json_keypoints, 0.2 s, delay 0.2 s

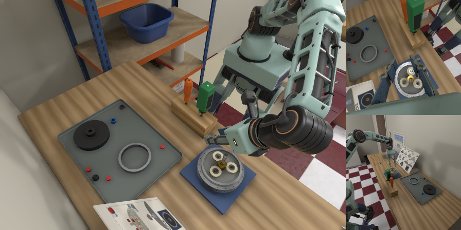R 529 182 185, -14 -57 -81, -97 23 1, 42. Base. Camera 874 339 697, -46 -45 -77, -72 69 2
{"arm": {"points": [545.2, 250.4, 281.8, 558.7, 174.9, 184.4, 498.4, 189.1, 184.8]}, "base": [0.0, 0.0, 0.000]}

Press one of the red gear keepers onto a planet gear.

{"arm": {"points": [551.9, 188.0, 271.1, 578.1, 118.3, 174.2, 532.1, 115.8, 174.5]}}
